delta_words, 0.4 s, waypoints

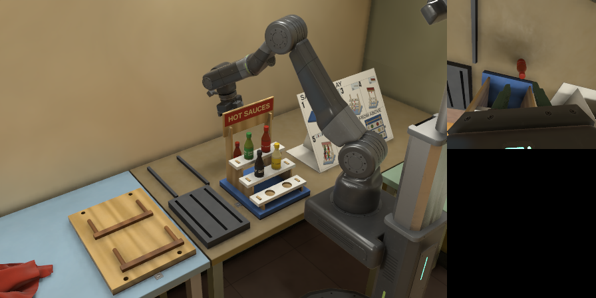R 21 851 1528, 17 98 -10, 56 -1 83, 46. Base. Camera 1844, -1 53 85, 100 3 0

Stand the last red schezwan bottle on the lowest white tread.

R right 1 down 40 away 2 tipnear 2 ccw 2 tipright 3 B500500500
